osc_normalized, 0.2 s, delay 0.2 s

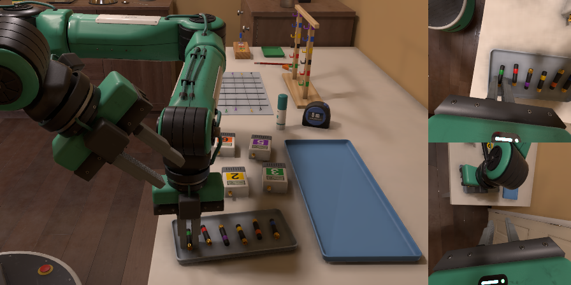R 703 251 234, 18 69 -70, 19 68 71, 26. L 614 338 17, -1 0 -100, 48 87 0, 9. Camera 1109 35 506, -72 52 -46, 58 81 0

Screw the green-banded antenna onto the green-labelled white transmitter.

[0.000, 0.000, 0.000, 0.000, 0.000, 0.000, 0.52, 0.001, 0.003, 0.169, 0.001, 0.010, 0.028, 1.00]
